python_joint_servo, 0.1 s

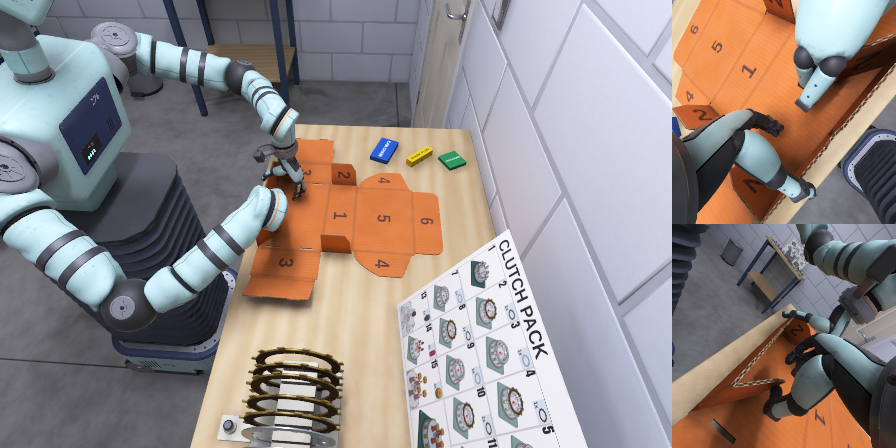R joints 55 37 -36 91 115 -87 -21, 495 -61 48, 0 14 -99, -4 99 14, 22, tips 13 16 90, 14 63 91, 5 36 62. L joints 73 29 -54 85 110 -123 98, 481 41 43, -58 8 -81, -80 11 58, 81, tips 13 6 103, 17 -89 104, 3 -89 105. Torso joints 229. Base. Camera 691 -652 745, -6 63 -77, 100 7 -1
right.servo_j([0.955, 0.653, -0.636, 1.585, 2.006, -1.516, -0.374])
right.gripper.move(0.022)
right.move_thumb(0.013, 0.016, 0.090)
right.move_index(0.014, 0.063, 0.091)
right.move_middle(0.005, 0.036, 0.062)
left.servo_j([1.273, 0.499, -0.945, 1.476, 1.917, -2.152, 1.714])
left.gripper.move(0.081)
left.move_thumb(0.013, 0.006, 0.103)
left.move_index(0.017, -0.089, 0.104)
left.move_middle(0.003, -0.089, 0.105)
torso.move(0.229)
base.move(0.000, 0.000, 0.000)

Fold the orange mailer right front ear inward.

right.servo_j([0.982, 0.634, -0.665, 1.575, 2.089, -1.587, -0.428])
right.move_thumb(0.013, 0.016, 0.091)
left.servo_j([1.265, 0.492, -0.947, 1.456, 1.926, -2.152, 1.699])
left.gripper.move(0.080)
left.move_thumb(0.013, 0.005, 0.103)
left.move_middle(0.002, -0.104, 0.101)
